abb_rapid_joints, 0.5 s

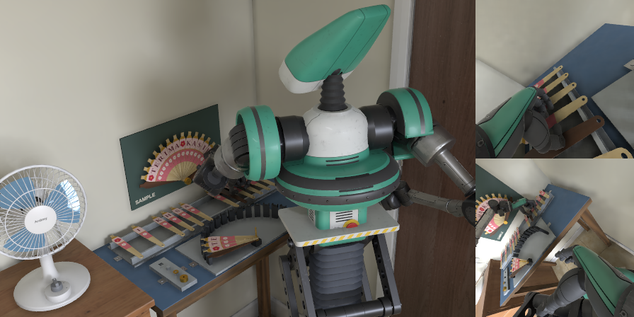R joints -55 24 5 134 80 -49 26, 181 -85 108, -17 96 -23, 85 2 -53, 96, tips 15 -12 123, 21 106 124, 4 106 125, -13 107 122, -28 104 102. L joints 47 20 -38 48 69 -58 -56, 594 156 22, -1 0 -100, -53 85 1, 18, tips 17 -24 107, 17 -70 108, 6 -44 74, -10 -40 66, -22 -39 59. Torso joints 336. Base. Camera -1208 464 1015, 89 -15 -42, -19 -98 -6
T_ROB_R: MoveAbsJ [-55.2,23.6,4.8,133.9,79.8,-49.0,25.5], vmax, fine, tool0;
T_ROB_R: g_MoveTo 96.0;
T_ROB_R: Set_thumb [14.9,-12.1,123.1];
T_ROB_R: Set_index [21.1,105.7,124.2];
T_ROB_R: Set_middle [3.9,106.4,125.3];
T_ROB_R: Set_ring [-12.5,106.7,121.6];
T_ROB_R: Set_little [-28.2,104.4,102.2];
T_ROB_L: MoveAbsJ [46.8,19.7,-38.0,48.3,69.4,-58.3,-56.2], vmax, fine, tool0;
T_ROB_L: g_MoveTo 18.5;
T_ROB_L: Set_thumb [16.7,-23.7,106.9];
T_ROB_L: Set_index [16.8,-70.4,107.7];
T_ROB_L: Set_middle [6.2,-43.9,73.9];
T_ROB_L: Set_ring [-9.6,-40.4,66.2];
T_ROB_L: Set_little [-21.6,-39.0,59.4];
Set_torso [336.5];
Set_base [0.0,0.0,0.0];

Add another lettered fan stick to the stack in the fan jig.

T_ROB_R: Set_index [21.1,105.6,124.2];
T_ROB_R: Set_ring [-12.6,106.7,121.6];
T_ROB_L: MoveAbsJ [46.8,19.5,-38.0,47.9,69.4,-58.1,-56.6], vmax, fine, tool0;
T_ROB_L: g_MoveTo 10.8;
T_ROB_L: Set_thumb [17.8,-28.7,105.9];
T_ROB_L: Set_index [17.8,-65.4,107.7];
T_ROB_L: Set_middle [6.3,-43.9,73.4];
T_ROB_L: Set_ring [-9.6,-40.1,65.4];
T_ROB_L: Set_little [-21.5,-39.0,59.4];
Set_base [0.0,-0.1,0.0];
